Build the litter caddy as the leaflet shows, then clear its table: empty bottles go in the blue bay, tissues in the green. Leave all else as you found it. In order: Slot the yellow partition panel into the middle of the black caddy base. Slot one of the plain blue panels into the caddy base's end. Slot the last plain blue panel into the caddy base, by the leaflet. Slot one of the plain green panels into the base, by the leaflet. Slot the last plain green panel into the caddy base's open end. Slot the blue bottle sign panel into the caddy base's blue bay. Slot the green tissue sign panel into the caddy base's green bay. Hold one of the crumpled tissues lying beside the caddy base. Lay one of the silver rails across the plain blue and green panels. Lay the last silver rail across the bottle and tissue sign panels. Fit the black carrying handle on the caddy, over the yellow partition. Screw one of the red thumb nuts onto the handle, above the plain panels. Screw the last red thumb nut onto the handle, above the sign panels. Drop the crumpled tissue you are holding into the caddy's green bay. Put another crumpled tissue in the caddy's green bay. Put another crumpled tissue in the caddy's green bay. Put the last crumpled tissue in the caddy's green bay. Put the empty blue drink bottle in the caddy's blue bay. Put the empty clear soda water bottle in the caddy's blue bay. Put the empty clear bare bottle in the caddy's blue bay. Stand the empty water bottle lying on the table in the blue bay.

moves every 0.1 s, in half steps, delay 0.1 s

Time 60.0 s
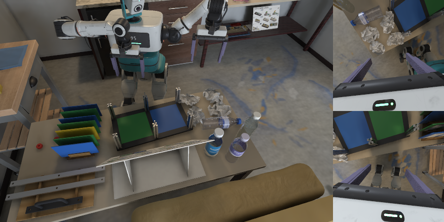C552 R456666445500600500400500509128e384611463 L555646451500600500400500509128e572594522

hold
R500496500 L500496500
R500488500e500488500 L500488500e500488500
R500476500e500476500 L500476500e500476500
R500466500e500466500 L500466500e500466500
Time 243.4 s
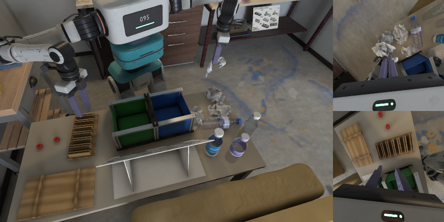C552 R415655374497599486526515596048e349605409 L566646448499600500490499400002e591591518

R411500483505462502500e473534570
R411502485505462502500e481512560
R411502485505462502500e480486560
R410500485505464502500e482472555
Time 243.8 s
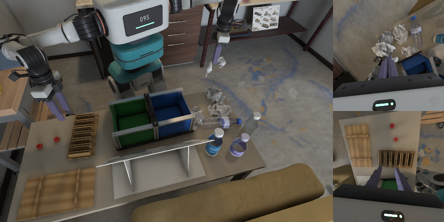C552 R393656369501600490494510599048e342611425 L566646448499600500490500400002e591591518

R410498485505464502500e490478539
R410500485505462502500e491476532
R410500485503462503500
R410498485504462505500
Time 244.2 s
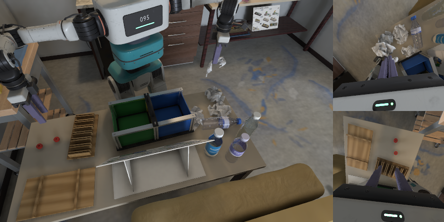C552 R373656366502600495467506594048e339605435 L566647448499600500490500400002e591591518

R410500485504462505500
R410506487504464505500e499478503
R417520487503468503500
R430542488503470503500
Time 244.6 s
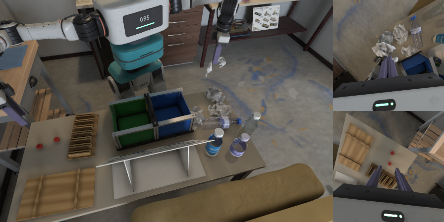C552 R353656363501600498442502582048e339602437 L566646448499600500490500400002e591591518

R451570492502478504500
R474590494500488504500
R488602498e501512497 Le500500500
R497604499e502518495
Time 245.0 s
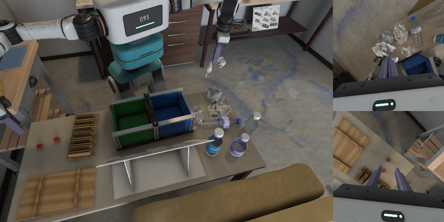C552 R343673361500600500432500573048e339601436 L566646448499600500490500400002e591591518

R500598500e502512488
R500586500e503508486
R501562502e502508490
R502538499
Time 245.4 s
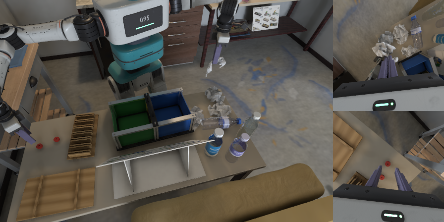C552 R343693361499600500432499573048e339604434 L566646448499600500490500400002e591591518

R500520500
hold
hold
hold
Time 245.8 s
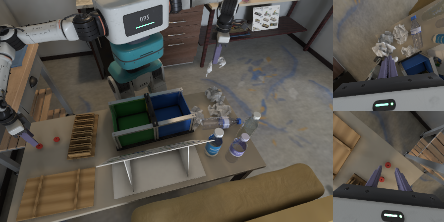C552 R343697361499600500432500573048e340605432 L566646448499600500490500400002e591591518

hold
R501514497
R501528497501500497500
R501538497
R499540498
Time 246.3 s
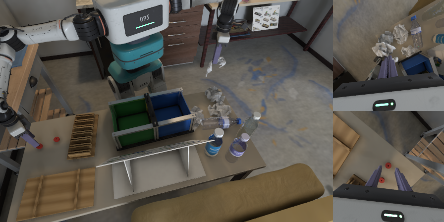C552 R344700361500600500432500573048e340605431 L566646448499600500490500400002e591591518

R499538498
R499534498e505510485
R502528499
R500522500500498500460
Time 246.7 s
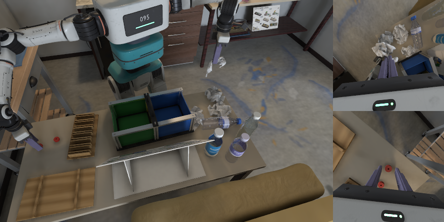C552 R343709361501600500432500573048e341606427 L566646448499600500490499400002e591590518

R498516501500500500460
R500508500500500500460
hold
R502500499500500500462
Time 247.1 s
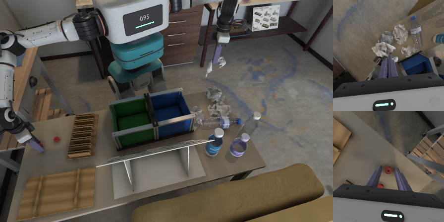C552 R343712361501600500432500573038e342607425 L566646448499600500490500400002e591590518

hold
R500500500
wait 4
R500480500
R500458500
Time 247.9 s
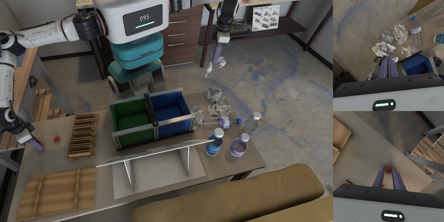C552 R344712361501600500432500573027e342607425 L566646448499600500490500400002e591590518

R500434500e491494532
R500414500e491494532
R500400500e493488529
R500396500e495488524
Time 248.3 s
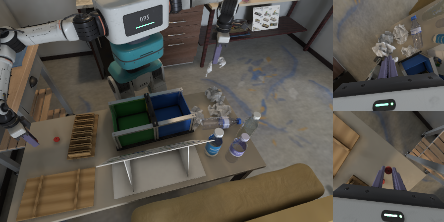C552 R344698360500600500432500573027e340605431 L566647448499600500490500400002e591591518

R500394500e496488517
R500392500e498488510
R507394501500496500500e499494503
R518398501500492500500
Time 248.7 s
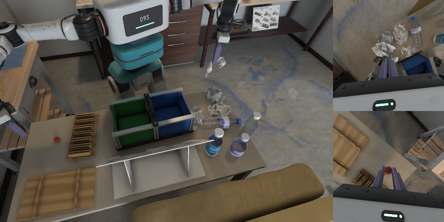C552 R343675360500600500431500573027e339602435 L566646448499600500490500400002e591591518

R540416503502484499500
R562436505502476499500
R580464506502470499500
R591486506502464499500e502504480
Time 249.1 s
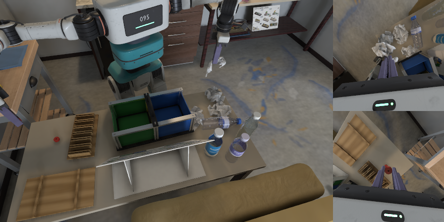C552 R352656361500600500423500564027e339601435 L566646448499600500490500400002e591591518

R596496506500462500500e503508477
R594498507500464500500
R594500507501464497500
R594500507501462497500
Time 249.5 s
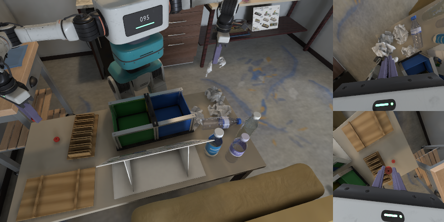C552 R372654363499600500409499541027e340601429 L566646448499600500490500400002e591591518

R594500507501462497500
R594500507499464498500
R594500507500464500500
R593500509502462499500
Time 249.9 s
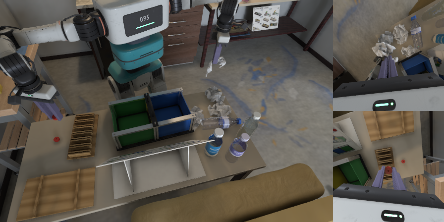C552 R393654364500600500401500513027e343600420 L566646448499600500490500400002e591591518

R592500508501462497500
R594500507499464498500
R594500507499464498500
R594500507500462500500
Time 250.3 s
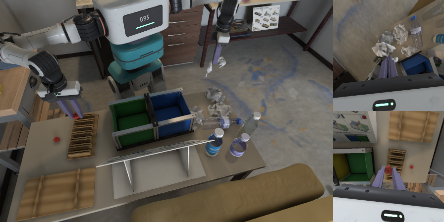C552 R413654366500600500401500485027e351600405 L566646448499600500490500400002e591591518

R594498507500462500500
R594498507499464498500e563496437
R593500505499464498500e565492443 Le500496500
R592500508499464498500
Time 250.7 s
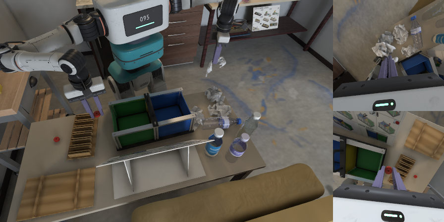C552 R434654368500600500410500457027e364600390 L566646448499600500490500400002e591590518

R592500508499464498500
R594500507502462499500
R594500507502462499500
R594498507499464498500e585494465 Le500502500
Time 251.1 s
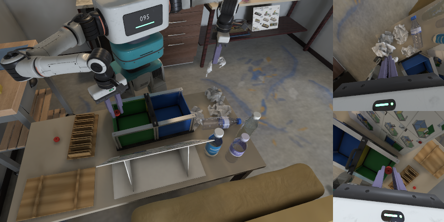C552 R455654370500600501425500433027e382600378 L566646448499600500490500400002e591590518

R592498508499464498500e582494473
R592500508499464498500e584496478
R591500506499464498500e586496484
R585502506499466498500
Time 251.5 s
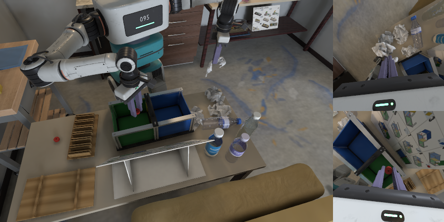C552 R475654372500600501447501415027e401599372 L566646448499600500490500400002e591591518

R565510506499474498500
R545522503499482498500
R524528501499490498500
R509528501
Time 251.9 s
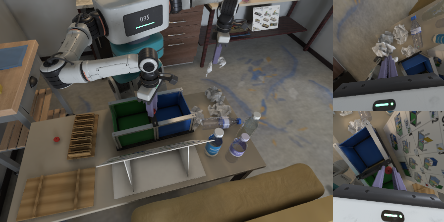C552 R490656373500600501465501406027e416599370 L566646448499600500490500400002e591591518

R500518500
hold
R500500500
hold
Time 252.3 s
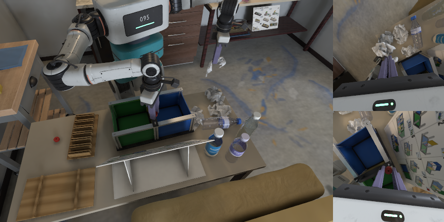C552 R491660373501600500467501406027e416601370 L566646448499600500490500400002e591591518

R500502500
R500512500
R500524500498500501500
R500532500
R500534500
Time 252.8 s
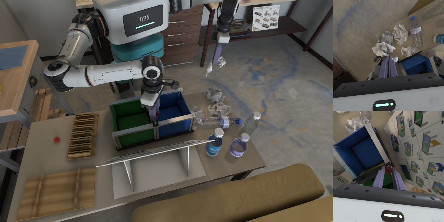C552 R491664373500600500467500406027e416602370 L566646448499600500490500400002e591591518

R499530498501500502500
R500524500
R500522500
R500518500
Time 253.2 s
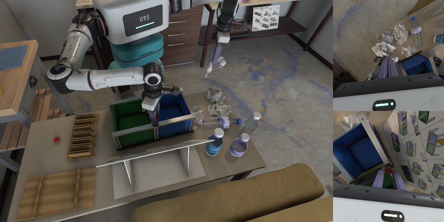C552 R491670373499600500467500406027e417605371 L566646448499600500490500400002e591591518

R500510500
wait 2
R500500500
R500504500
R500508500
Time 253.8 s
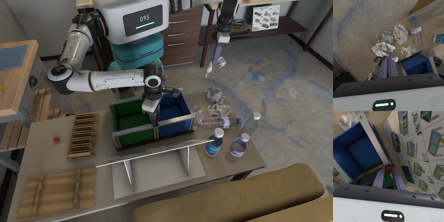C552 R491672373499600500467500406027e417607371 L566646448499600500490500400002e591591518

R500508500
R500508500
R500510500
R500510500
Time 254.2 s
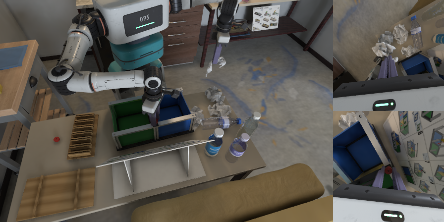C552 R491674373499600500467500406027e417607371 L566646448499600500490500400002e591591518

R500508500
R500506500
R500504500
R500500500
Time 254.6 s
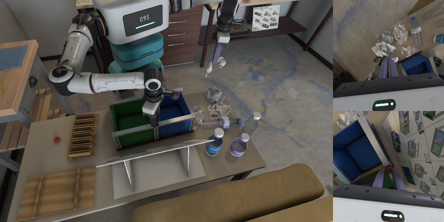C552 R491675373499600500467500406027e417608371 L566646448499600500490500400002e591591518

hold
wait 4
R501502502500516500500
R501504502500534500500
R501504502500554500500
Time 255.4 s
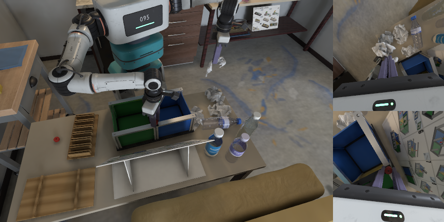C552 R491675373499600500462500407027e417608371 L566646448499600500490500400002e591591518

R501504502499568498500
R501504502497558499500
R501504502500544500500
R501504502500536500500
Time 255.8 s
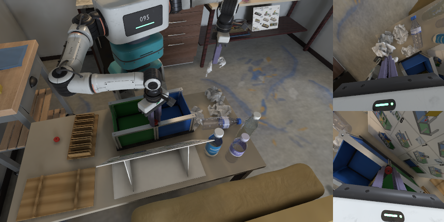C552 R491675373500600500427500431027e416609371 L566646448499600500490500400002e591591518

R501504502500534500500
R501504502500534500500
R501504502500540500500
R501504502500562500500
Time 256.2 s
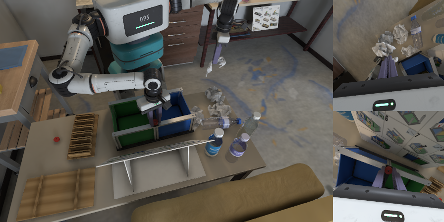C552 R491675373500600500412500453027e416609371 L566646448499600500490500400002e591591518

R501504502500588500500
R501504502500600500500
R501504502500604500500
R501504502498604501500
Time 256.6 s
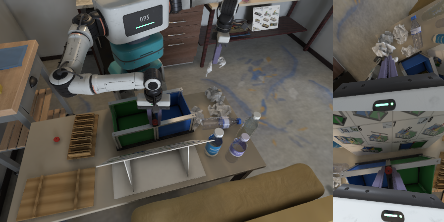C552 R491675373500600500401500511027e416610371 L566646448499600500490500400002e591591518

R501504502498602501500
R501504502500602500500
R501502502499600498500e500500500
R501502502499576498500
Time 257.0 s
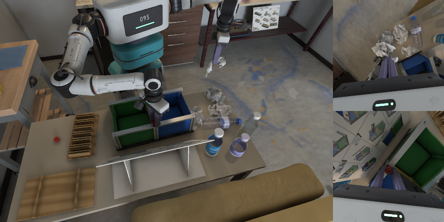C552 R491675373499600500437500578027e417612371 L566646448499600500490500400002e591591518

R501502502500548500500
R501502502500536500500
R501502502499534498500
R501502502500534500500
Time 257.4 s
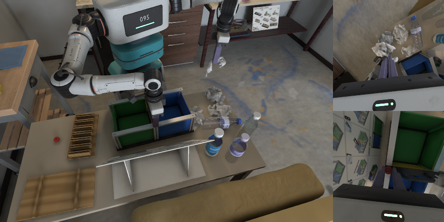C552 R491675373499600500477500597027e417612371 L566646448499600500490500400002e591591518

R501502502500538500500
R501502502497562499500
R501502502497588499500
R501502502498600501500
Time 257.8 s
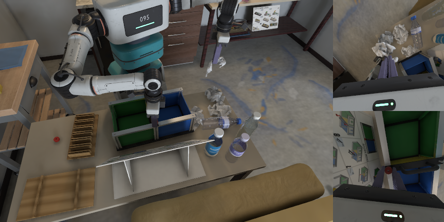C552 R491675373500600500512500599027e416612371 L566646448499600500490500400002e591591518

R501502502498602501500
R501502502497602499500
R501502502497602499500
R501502502498602501500
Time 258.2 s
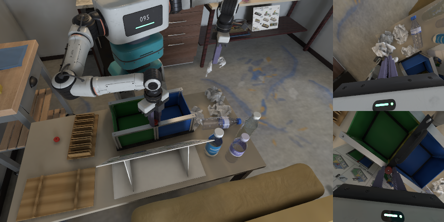C552 R491675373500600500577500563027e416614371 L566646448499600500490500400002e591591518

R501502502500598500500
R500502500500574500500
R500502500500548500500
R500502500498536501500
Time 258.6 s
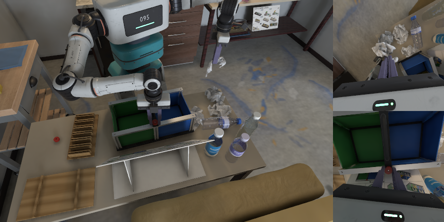C552 R491675373500600500600500500027e417616372 L566646448499600500490500400002e591591518

R500502500498534501500
R501502502500534500500
R500502500500538500500e502496499
R500502500500562500500
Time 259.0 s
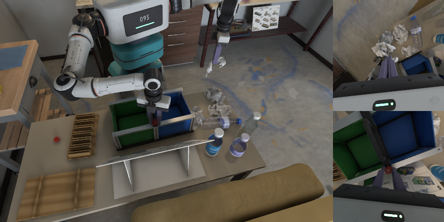C552 R491675373500600500596500473027e417617372 L566646448499600500490500400002e591591518

R500502500500586500500
R500502500500590500500
R501502502500580500500
R501502502498562501500
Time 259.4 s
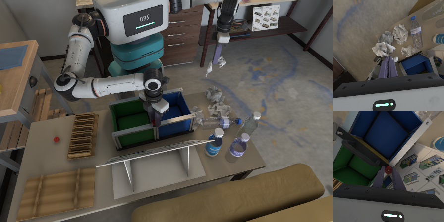C552 R491676373500600500567500426027e417617372 L566646448499600500490500400002e591591518

R500502500500544500500
R500502500500522500500
hold
hold
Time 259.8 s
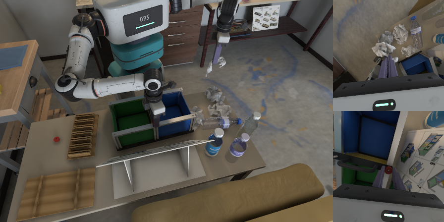C552 R491676373499600500538500407027e417618372 L566646448499600500490500400002e591591518

R501502502500500500511
hold
hold
hold
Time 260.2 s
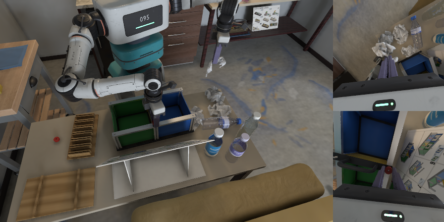C552 R491676373499600500537500407028e417618372 L566646448499600500490500400002e591591518

hold
hold
R499500498500496500500
R499500498500484500500
R500500500500468500500
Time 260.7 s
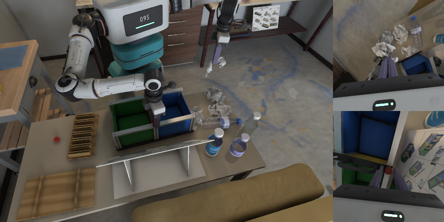C552 R491676373499600500538500408038e417618372 L566646448499600500490500400002e591591518

R500500500500448500500
R500500500500428500500
R500500500500412500500
R500498500500400500500
